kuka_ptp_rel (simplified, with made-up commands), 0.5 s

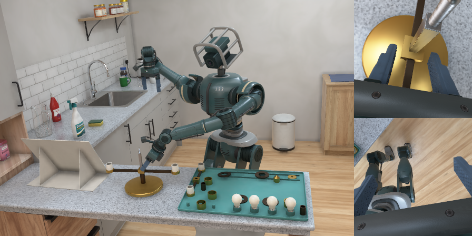R joints 154 55 -115 108 -48 107 -128, 330 -262 437, 0 0 -100, 0 -100 0, 110. L joints 88 15 -105 71 -85 37 -2, 604 -46 124, 34 -53 -78, -84 -55 1, 46. Torso joints 426. Base. Camera 1594 1310 920, -64 -70 -32, -72 69 -9

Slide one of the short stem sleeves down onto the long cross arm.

R: PTP_REL {A1 -0.04, A2 0.00, A3 -0.02, A4 -0.06, A5 -0.03, A6 0.01, A7 -0.06}
L: PTP_REL {A1 5.17, A2 23.42, A3 3.27, A4 23.78, A5 4.83, A6 6.12, A7 -9.86}
L: GRIP(42.8)
